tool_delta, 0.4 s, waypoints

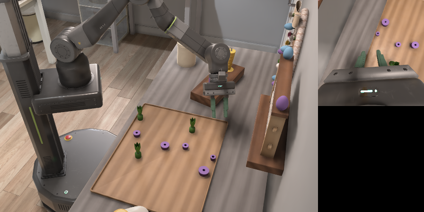R 217 812 915, 4 82 -57, -100 0 -7, 33. Base. Camera 934, -1 64 77, 100 1 0

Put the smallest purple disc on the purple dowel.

R563536601500500500500 B500500500
